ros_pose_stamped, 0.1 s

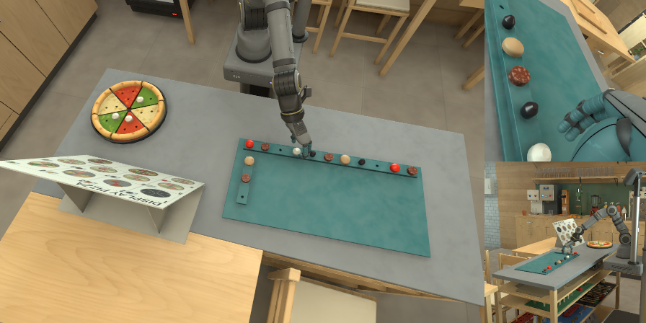R 478 238 59, 0 0 -100, 77 64 0, 40, tips 13 13 105, 17 65 105, 4 66 105. Base. Camera 880 164 763, -40 -11 -91, -24 97 -1
pose: {position: {x: 0.4777, y: 0.2381, z: 0.0590}, orientation: {x: 0.423, y: 0.906, z: 0.001, w: 0.001}}
gripper: {position: 0.0397}
thumb: {thumb_x: 0.0129, thumb_y: 0.0132, thumb_z: 0.1047}
index: {index_x: 0.0173, index_y: 0.0655, index_z: 0.1050}
middle: {middle_x: 0.0036, middle_y: 0.0656, middle_z: 0.1052}
base: {forward: 0.0000, left: 0.0000, turn_left: 0.000}

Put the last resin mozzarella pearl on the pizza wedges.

pose: {position: {x: 0.4779, y: 0.2379, z: 0.0415}, orientation: {x: 0.423, y: 0.906, z: -0.002, w: 0.000}}
gripper: {position: 0.0295}
thumb: {thumb_x: 0.0128, thumb_y: 0.0189, thumb_z: 0.1047}
index: {index_x: 0.0173, index_y: 0.0607, index_z: 0.1050}
middle: {middle_x: 0.0036, middle_y: 0.0610, middle_z: 0.1052}
base: {forward: 0.0000, left: -0.0002, turn_left: 0.000}
